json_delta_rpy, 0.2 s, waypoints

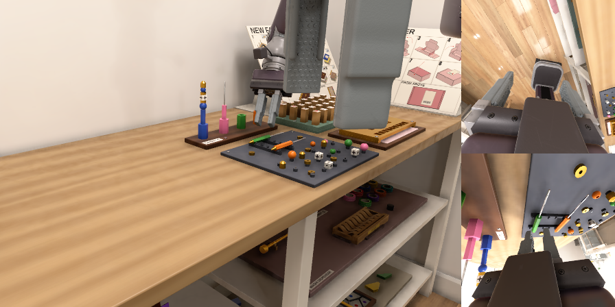R 346 -466 56, 27 50 -83, -86 51 3, 22. L 470 197 254, 0 0 -100, 0 -100 0, 94. Base. Camera 576 457 303, -15 -93 -33, -99 15 3

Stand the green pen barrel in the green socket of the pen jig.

{"right": {"position": {"x": 0.5, "y": 5.1, "z": 0.3}, "rotation": {"roll": 5.9, "pitch": -5.1, "yaw": -15.8}}, "left": {"position": {"x": 0.0, "y": 0.2, "z": 0.0}, "rotation": {"roll": -0.1, "pitch": -0.1, "yaw": 0.0}}, "base": {"forward": 0.3, "left": 0.3, "turn_left": 0.0}}
